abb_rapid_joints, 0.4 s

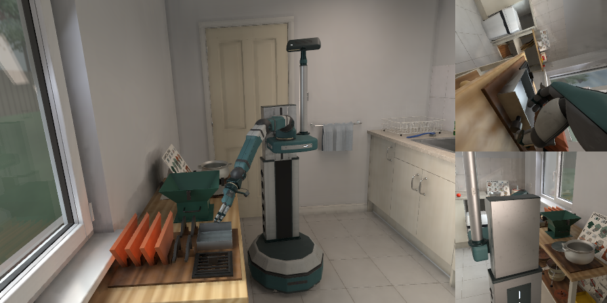R joints 39 79 50 -6 -38, 692 -522 69, 9 -56 -83, 97 -14 21, 51, tips 15 14 124, 21 80 125, 4 81 126. Torso joints 704. Base. Camera 1902 -585 668, -97 10 -23, 12 99 -6
MoveAbsJ [38.9,78.8,49.6,-6.2,-38.4], vmax, fine, tool0;
g_MoveTo 51.3;
Set_thumb [15.1,13.9,124.0];
Set_index [21.1,79.9,125.1];
Set_middle [4.2,80.5,125.8];
Set_torso [704.3];
Set_base [0.0,0.0,0.0];

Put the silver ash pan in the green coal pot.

MoveAbsJ [39.8,84.7,41.7,-4.2,-38.6], vmax, fine, tool0;
g_MoveTo 51.4;
Set_thumb [15.2,13.5,124.0];
Set_index [21.0,80.0,125.2];
Set_middle [4.2,80.4,125.9];
